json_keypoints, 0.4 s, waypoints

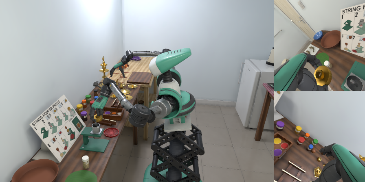R 516 -338 1066, 0 0 -100, 100 0 0, 96, tips 15 -12 123, 21 106 124, 4 106 125, -13 107 122, -28 104 102. L 472 338 1047, 1 0 -100, -42 -91 -1, 52, tips 15 -11 124, 24 -79 125, 6 -78 125, -10 -42 56, -22 -42 51. Base. Camera 33 1463 1748, 16 -90 -41, -99 -17 0
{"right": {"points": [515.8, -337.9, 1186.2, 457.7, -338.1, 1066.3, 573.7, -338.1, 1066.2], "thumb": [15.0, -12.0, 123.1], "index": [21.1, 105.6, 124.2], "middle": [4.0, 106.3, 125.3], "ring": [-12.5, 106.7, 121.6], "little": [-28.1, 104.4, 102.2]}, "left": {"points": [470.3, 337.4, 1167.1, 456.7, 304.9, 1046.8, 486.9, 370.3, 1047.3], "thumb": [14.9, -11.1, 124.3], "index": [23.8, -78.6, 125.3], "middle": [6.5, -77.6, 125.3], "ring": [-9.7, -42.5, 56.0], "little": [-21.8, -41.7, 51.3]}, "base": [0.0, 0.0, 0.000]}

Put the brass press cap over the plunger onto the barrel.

{"right": {"points": [515.1, -338.3, 1186.3, 457.1, -338.3, 1066.3, 573.1, -338.4, 1066.3]}, "left": {"points": [501.8, 277.5, 1150.5, 506.6, 250.5, 1030.2, 502.4, 307.6, 1030.9], "thumb": [17.2, -34.1, 120.4], "index": [22.6, -66.3, 123.6], "middle": [6.7, -67.4, 123.0], "ring": [-9.8, -42.6, 55.7], "little": [-21.2, -41.2, 51.7]}, "base": [-0.1, 0.1, 0.000]}
